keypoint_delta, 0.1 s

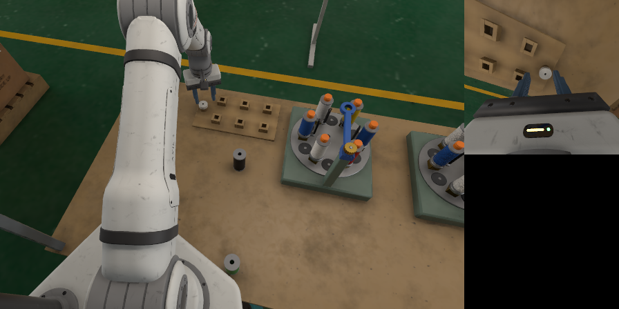R -98 727 656, 0 100 0, -97 0 -26, 47. Base. Camera 1605, -1 86 51, 100 1 0

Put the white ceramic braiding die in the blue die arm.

R490510509497501504498501501 B500500500
